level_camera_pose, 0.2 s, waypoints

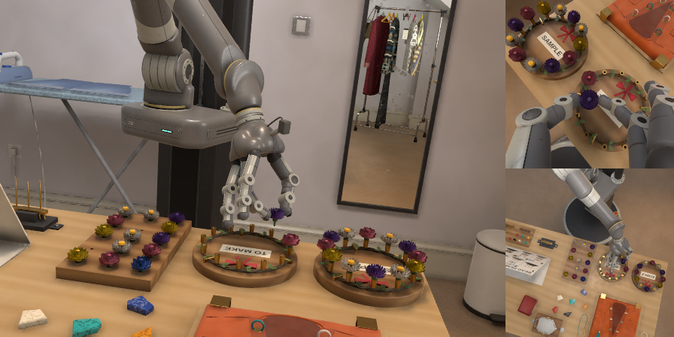R 72 348 945, 32 83 -45, -80 -2 -60, 29, tips 0 -28 176, 30 98 175, 0 24 178, -30 95 176. Camera 453, 2 28 96, 100 -8 0
R518587486532583455420498440029t500500500i500500500m500500500r500500500

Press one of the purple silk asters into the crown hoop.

R524590487533583454420499440014t500511496m500485495r500501499
